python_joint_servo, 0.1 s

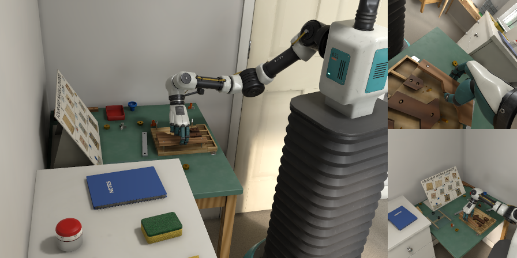R joints 22 34 78 69 -93 -77, 458 -370 62, 2 -1 -100, 26 97 0, 41, tips 15 18 124, 24 74 125, 6 74 125, -10 42 56, -22 42 51. Torso joints 391. Base. Camera 1210 987 978, -45 -75 -49, -87 48 6
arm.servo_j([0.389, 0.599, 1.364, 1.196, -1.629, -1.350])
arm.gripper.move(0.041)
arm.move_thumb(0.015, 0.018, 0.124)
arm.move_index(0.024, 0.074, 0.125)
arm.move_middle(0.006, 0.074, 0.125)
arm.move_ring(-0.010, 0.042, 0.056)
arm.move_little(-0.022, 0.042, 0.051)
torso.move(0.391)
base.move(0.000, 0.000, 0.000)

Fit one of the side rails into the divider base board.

arm.servo_j([0.390, 0.595, 1.362, 1.192, -1.627, -1.353])
arm.gripper.move(0.026)
arm.move_thumb(0.015, 0.038, 0.120)
arm.move_index(0.023, 0.063, 0.123)
arm.move_middle(0.005, 0.063, 0.122)
arm.move_ring(-0.010, 0.043, 0.056)
arm.move_little(-0.021, 0.041, 0.052)
